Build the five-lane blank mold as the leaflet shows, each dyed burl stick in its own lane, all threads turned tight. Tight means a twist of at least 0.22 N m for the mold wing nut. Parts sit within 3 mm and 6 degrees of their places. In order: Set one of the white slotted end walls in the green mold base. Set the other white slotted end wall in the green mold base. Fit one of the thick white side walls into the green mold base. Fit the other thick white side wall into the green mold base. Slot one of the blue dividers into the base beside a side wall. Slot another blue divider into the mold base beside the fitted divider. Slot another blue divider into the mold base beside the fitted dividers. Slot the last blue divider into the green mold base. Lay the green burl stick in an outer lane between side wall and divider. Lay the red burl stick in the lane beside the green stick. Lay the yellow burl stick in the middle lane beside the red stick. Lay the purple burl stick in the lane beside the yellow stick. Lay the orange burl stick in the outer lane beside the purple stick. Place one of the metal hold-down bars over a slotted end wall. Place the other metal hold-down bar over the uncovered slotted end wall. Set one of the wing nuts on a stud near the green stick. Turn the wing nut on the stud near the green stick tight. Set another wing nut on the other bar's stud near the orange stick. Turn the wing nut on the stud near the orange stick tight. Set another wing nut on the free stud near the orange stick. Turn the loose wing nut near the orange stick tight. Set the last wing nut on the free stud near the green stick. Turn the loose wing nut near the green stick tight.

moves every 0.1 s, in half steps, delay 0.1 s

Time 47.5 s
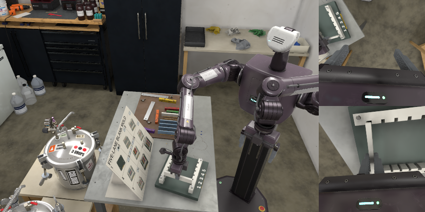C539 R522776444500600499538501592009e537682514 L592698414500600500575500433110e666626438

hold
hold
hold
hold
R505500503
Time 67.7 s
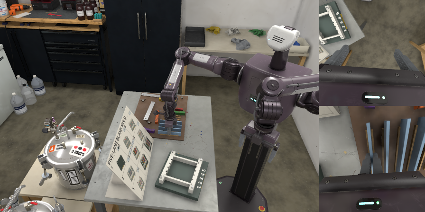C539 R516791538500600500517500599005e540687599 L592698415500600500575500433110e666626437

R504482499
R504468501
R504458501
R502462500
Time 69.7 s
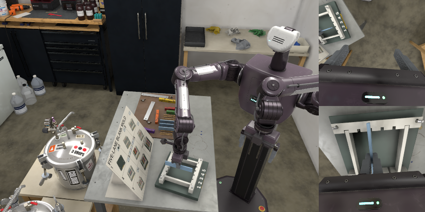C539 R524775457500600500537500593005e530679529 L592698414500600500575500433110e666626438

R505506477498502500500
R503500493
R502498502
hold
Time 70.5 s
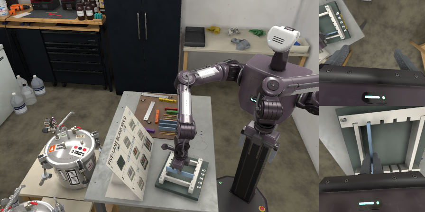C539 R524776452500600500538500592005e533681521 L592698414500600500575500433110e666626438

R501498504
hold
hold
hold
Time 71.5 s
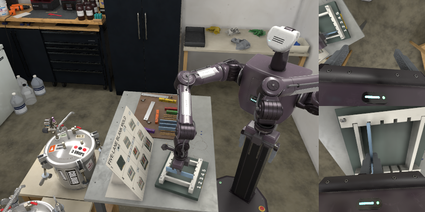C539 R524777452500600500538500592005e533681521 L592698414500600500575500433110e666626438

R502506502
R503508504
R503510504
R502510502
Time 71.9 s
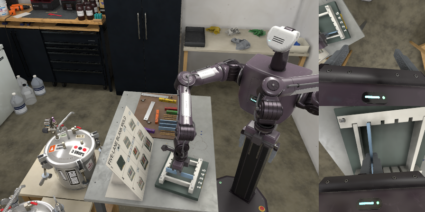C539 R524779452500600500538500592005e533682521 L592698414500600500575500433110e666626438

R504508501
R504508501
R502508502
R502508502
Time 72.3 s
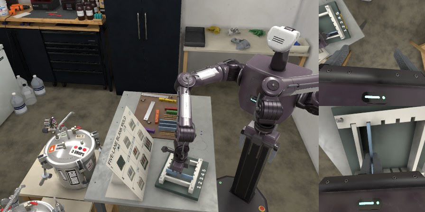C539 R524781452500600500538500592005e534684520 L592698414500600500575500433110e666626438

R503510504
R503510504
R502510502
R502508502
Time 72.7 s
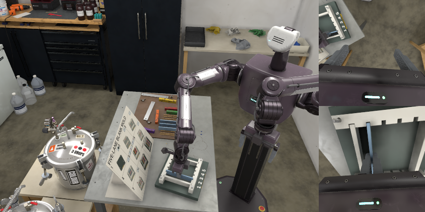C539 R524783452500600500538500592005e534685520 L592698414500600500575500433110e666626438

R502508502
R502506502
hold
hold
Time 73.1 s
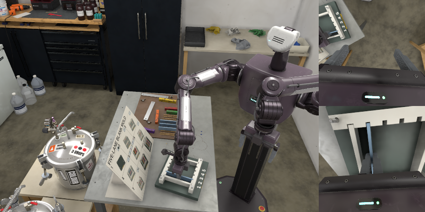C539 R524786452500600500538500592005e534686520 L592698414500600500575500433110e666626438

hold
R502498502500500500511
hold
hold
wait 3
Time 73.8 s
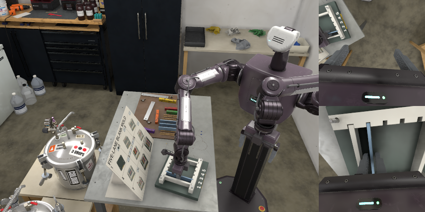C539 R524786452500600500538500592016e534686519 L592698414500600500575500433110e666626438

R503496504
R503490504
R502480502
R502470502
R502472502
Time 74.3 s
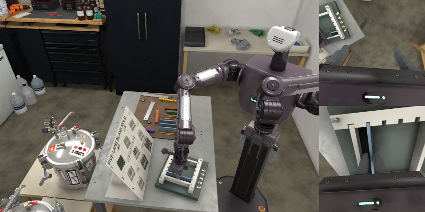C539 R524784452500600500538500592016e534685520 L592698414500600500575500433110e666626438

R503480504
R501482510500500500504
R501484522500498500500e494484513
R498482545500496500500
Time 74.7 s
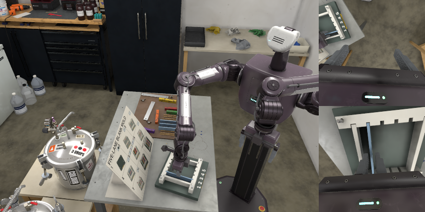C539 R524779452500600500538500592016e533683522 L592698414500600500575500433110e666626438

R496478573500494500500
R493478604500492500500
R491484631500492500500
R489494647500492500500
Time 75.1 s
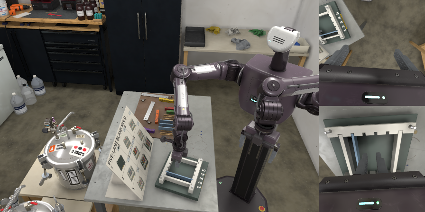C539 R523775467500600500534500594020e528678537 L592698414500600500575500433110e667626438

R490498653500490500500
R490500655502490500500
R490502655502490500500
R492508651502490500500
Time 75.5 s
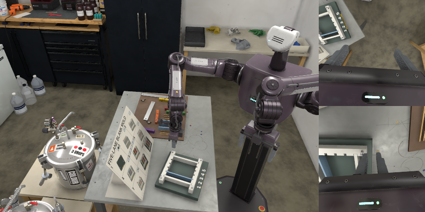C539 R520774501500600500527501596020e527679570 L592697415500600500575500433110e666626438

R491518647500492500500
R493520632500492500500
R496520612502492500500
R496514581502494500500
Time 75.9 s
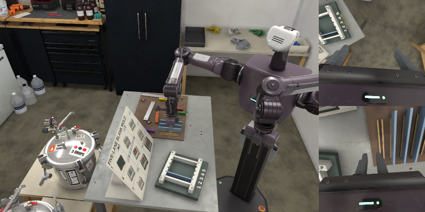C539 R518778533500600499520501598020e541686600 L592697415500600500575500433110e666626437

R498506553502496502500
R500502528
R501500510
R502498502500500500500
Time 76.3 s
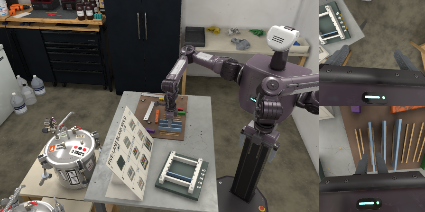C539 R517780546500600500516500599020e549689609 L592698415500600500575500433110e666626437

hold
R502498502
hold
hold
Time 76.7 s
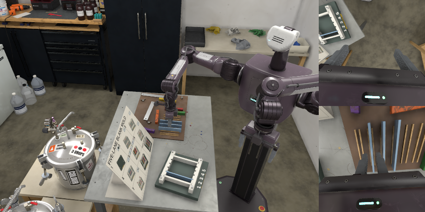C539 R517780546500600500516500599020e549689609 L592698414500600500575500433110e666626438

R504502499
R504506499
R504518499
R504532499
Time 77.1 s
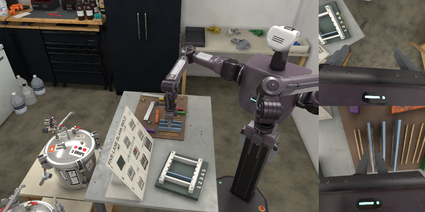C539 R517781547500600500516500599020e549689609 L592698415500600500575500433110e666626438

R504536501
R504534501
R504524499
R504512499
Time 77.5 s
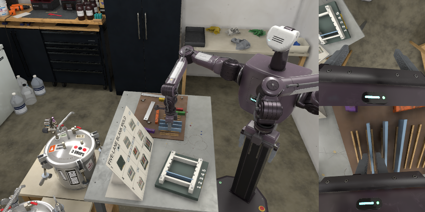C539 R517789547500600500517500599020e547688607 L592698415500600500575500433110e666626438

hold
R504498501
R504498501500500500480
hold
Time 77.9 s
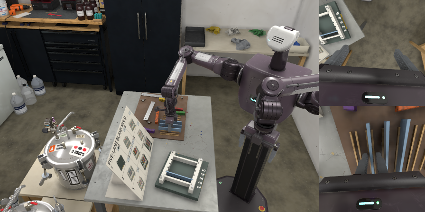C539 R517791546500600500516500599020e546688606 L592698414500600500575500433110e666626438

hold
hold
hold
hold
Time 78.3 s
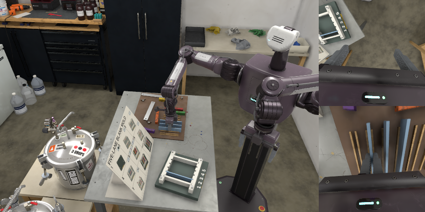C539 R517791547500600500516500599005e546688606 L592698414500600500575500433110e666626438

hold
hold
R502490500
R502482500
R504470501
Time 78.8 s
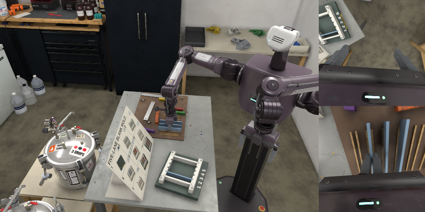C539 R517789546500600500516500599005e546688606 L592698415500600500575500433110e666626438

R504460501
R504462499
R504472497
R503480493
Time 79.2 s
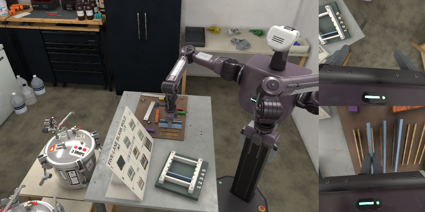C539 R517782546500600500516500599005e548689609 L592697415500600500575500433110e666626438

R503484481500502500500
R508482456500504500500
R512474432500506500500
R514470401500508500500
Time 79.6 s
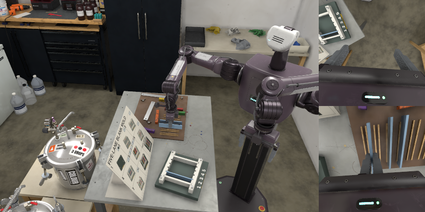C539 R518778540500600500519500598005e545688606 L592697415500600500575500433110e666626438

R516468374500508500500e430470395
R520472360500510500500e433464372
R521478351500510500500e445466356
R521486351500510500500e460476350
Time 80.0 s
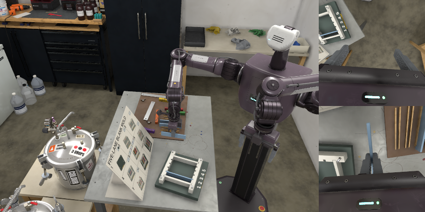C539 R521772511500600500526499597005e532682584 L592698414500600500575500433110e666625437

R521490353498510500500e478480352
R523496355498510500500e496480345
R521500364498510502500e511486353
R519508380498508502500
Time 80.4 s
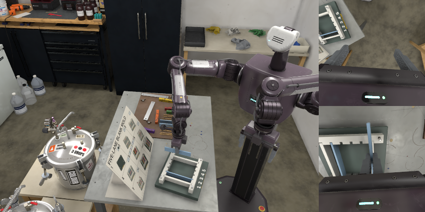C539 R524771478500600501533499594005e526677551 L592697414500600500575500433110e666626438

R514516405500506500500
R511518438500504500500
R507516465498504500500
R504510485
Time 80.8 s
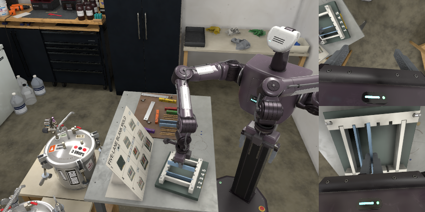C539 R527775459500600501538499593005e530678529 L592698414500600500575500433110e666626438

R502504498
hold
hold
hold
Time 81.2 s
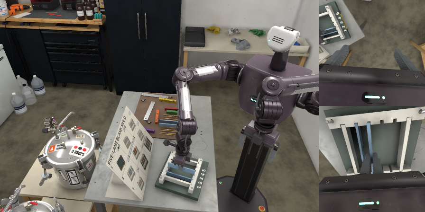C539 R527776458500600500538500592005e531679527 L592697415500600500575500433110e667626438

hold
R502500502
R503502504
R503502504
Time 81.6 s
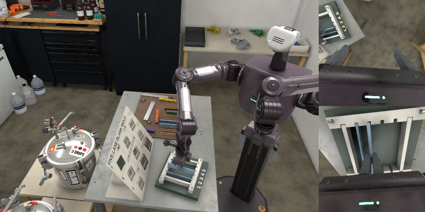C539 R527776458500600500538500592005e531679527 L592698414500600500575500433110e666626438

R502502502
R502506502
R502508502
R502508502
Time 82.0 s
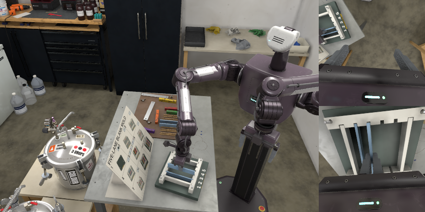C539 R527778458500600500538500592005e531680527 L592698414500600500575500433110e666626438

R502508502
R502510502
R502510502
R504508501
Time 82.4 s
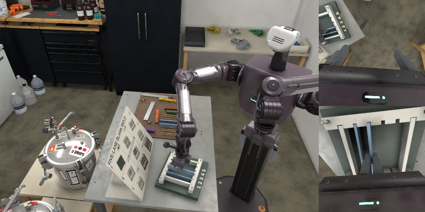C539 R527780458500600500538500592005e531681526 L592698414500600500575500433110e666626438

R504508501
R502508502
R502510502
R502510502
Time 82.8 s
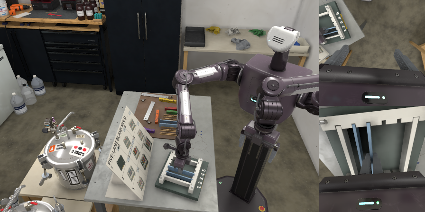C539 R527783458500600500538500592005e531683526 L592698414500600500575500433110e666626438

R502508502
R502508502
R502508502
R502506502
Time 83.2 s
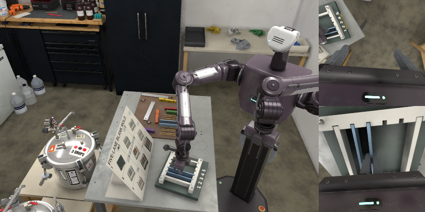C539 R527785458500600500538500592005e531684526 L592698414500600500575500433110e666626438

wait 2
R504498501500500500511
hold
R502498502
hold
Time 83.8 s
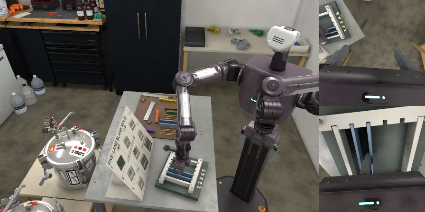C539 R527786458500600500538500592005e531685525 L592698414500600500575500433110e666626438

hold
hold
hold
R502492502
R502486502
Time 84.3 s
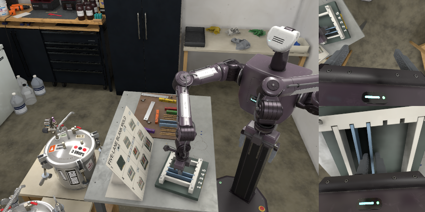C539 R527786458500600500538500592016e531685525 L592698414500600500575500433110e666626438

R502476502
R502470502
R503474504
R503482506500500500504
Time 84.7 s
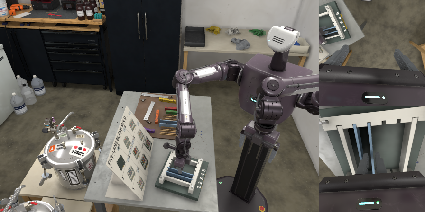C539 R527781458500600500538500592016e531682526 L592698414500600500575500433110e666626438

R502484514
R500484528500498500500
R498480555500494500500
R494476584500494502500e480482574
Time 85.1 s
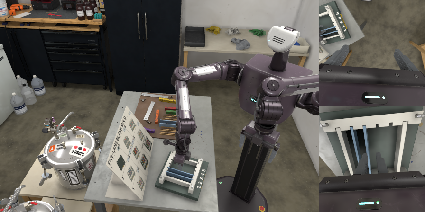C539 R527777463500600500537500593020e530680530 L592698414500600500575500433110e666626438

R490482613500492500500e482480598
R489490635500492500500
R489496647500492500500
R487498649500490500500
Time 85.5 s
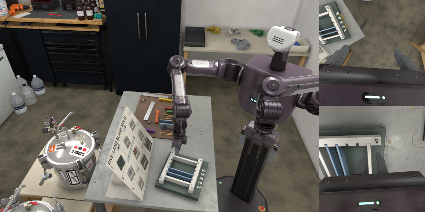C539 R524774489499600500531500595020e526677553 L592698414500600500575500433110e667626438

R487504649500490500500
R489512649502492500500
R489518649502492500500
R490522643500490500500
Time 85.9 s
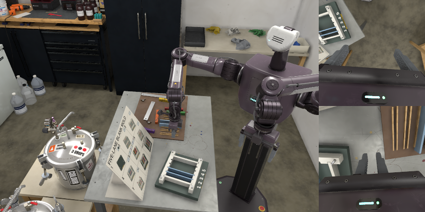C539 R521776522500600500524501597020e533682587 L592697415500600500575500433110e666626438

R493518630502490500500
R494510612502492500500
R496504583e550502549
R496500555500496502500e530488526
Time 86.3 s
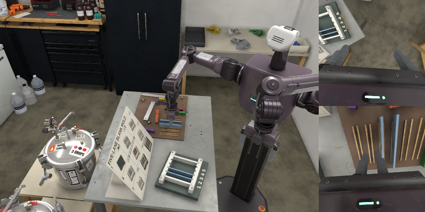C539 R519780549500600499518501598020e550690610 L592697415500600500575500433110e666626437

R498500529
R499498510
hold
hold
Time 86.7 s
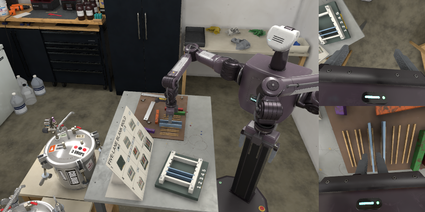C539 R518780555500600500516500599020e555689615 L592698414500600500575500433110e666626437

hold
hold
hold
R504498499
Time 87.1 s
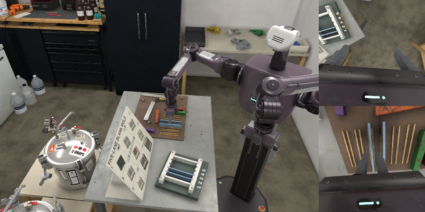C539 R518780555500600500517500599020e556689615 L592698415500600500575500433110e666626437

hold
R504498499
R504498499
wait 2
R504502499
R504508499
R504520501
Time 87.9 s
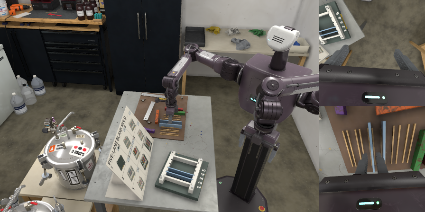C539 R518780555500600500517500599020e555689615 L592698415500600500575500433110e666626437

R504530501
R504536499
R504536499
R502524502
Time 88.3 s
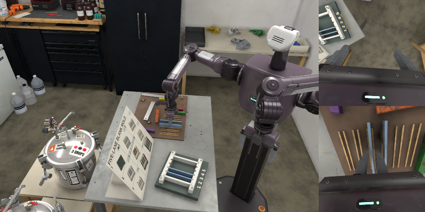C539 R519787555500600500516500599020e554688613 L592698415500600500575500433110e666626437

R504512499500500500500
hold
hold
R502498502500500500480
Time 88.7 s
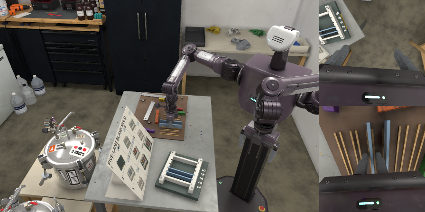C539 R519791555500600500517500599020e552688612 L592698415500600500575500433110e666626437

hold
hold
hold
hold
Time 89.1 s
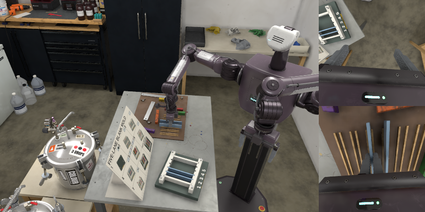C539 R519791555500600500517500599006e552688612 L592698415500600500575500433110e666626437

hold
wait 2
R504490499
R504482499
R502468500
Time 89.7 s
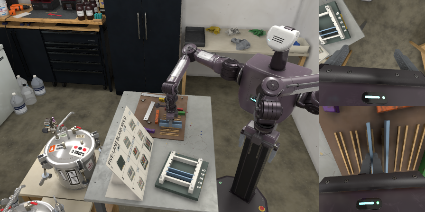C539 R519789555500600500517500599005e552688612 L592698415500600500575500433110e666626437

R502458502
R504462501
R504474499
R505484491
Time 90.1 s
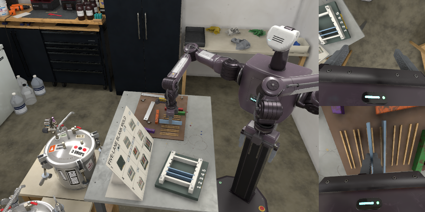C539 R519782555500600500517500599005e555688614 L592698415500600500575500433110e666626437

R505490479500502500500
R508488456500504500500
R512482430500506500500
R515476397500508500500
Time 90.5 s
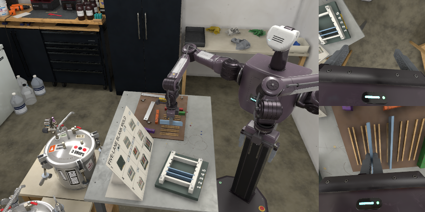C539 R520779548500600500519500598005e552688612 L592697415500600500575500433110e666626437

R520472372500508500500
R522470357500508500500
R523470349500510500500e428478363 Le494502503
R525476349500510500500e442472349
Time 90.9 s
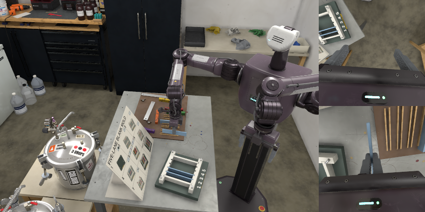C539 R523774518500600500525500597005e535686592 L592698414500600500575500433110e666626437

R525484349498510500500e461458344
R523492353498510500500e481458341
R520494360500510502500
R521502378498508500500
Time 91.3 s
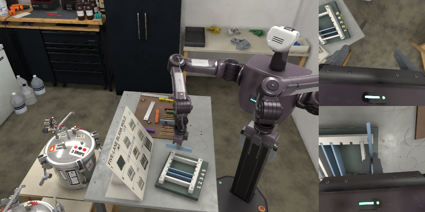C539 R527771485500600501533499594005e526677558 L592698414500600500575500433110e666626438

R518508402498508500500
R511514438
R507520465498502500500
R504518485
